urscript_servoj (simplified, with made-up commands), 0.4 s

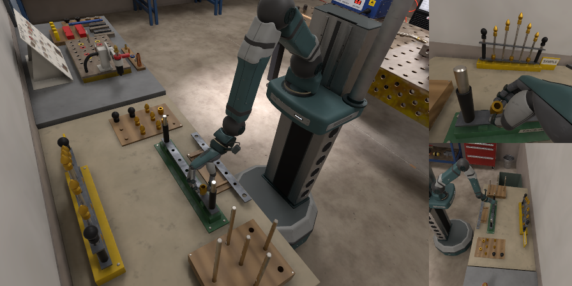R joints -9 42 127 -34 48, 570 112 87, 22 48 -85, 88 -46 -4, 22, tips 15 27 125, 24 64 125, 6 65 125. Torso joints 628. Base. Camera 881 586 837, -43 -59 -69, -83 55 5
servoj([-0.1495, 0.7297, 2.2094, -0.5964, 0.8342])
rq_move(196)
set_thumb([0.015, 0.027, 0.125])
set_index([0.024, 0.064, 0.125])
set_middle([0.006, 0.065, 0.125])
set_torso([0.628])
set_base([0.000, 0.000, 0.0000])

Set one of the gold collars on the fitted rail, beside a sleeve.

servoj([-0.1473, 0.7463, 2.1848, -0.5476, 0.8217])
rq_move(236)
set_thumb([0.017, 0.037, 0.123])
set_index([0.023, 0.057, 0.124])
set_middle([0.006, 0.061, 0.124])
